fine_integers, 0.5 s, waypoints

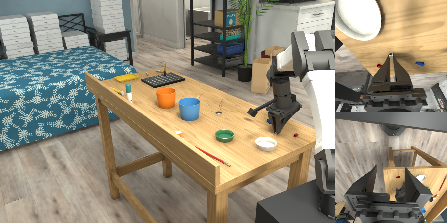R 268 -31 970, 1 2 -100, -1 100 2, 75. L 471 91 818, 1 -25 -97, 100 6 -1, 9. Camera -309 854 1378, 84 -36 -41, -41 -91 -5
26779,-3102,96976,-84,31354,335,7500,47136,9141,81802,20217,21447,-2667,872

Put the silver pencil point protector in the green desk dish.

26777,-3098,96976,-87,31354,334,7500,49624,14609,86802,20214,21449,-2667,392
